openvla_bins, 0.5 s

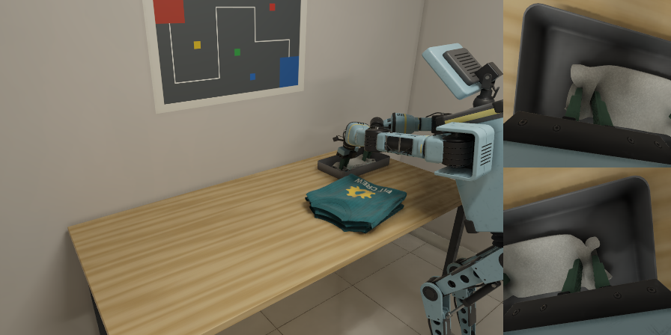R 644 -52 2037, -10 84 54, 82 -23 52, 20. L 492 -5 1944, -11 84 54, 83 -23 52, 19. Base. Camera 779, -2 -92 -39

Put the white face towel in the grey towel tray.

132 128 131 128 128 128 74 124 130 126 128 127 127 74 128 128 128
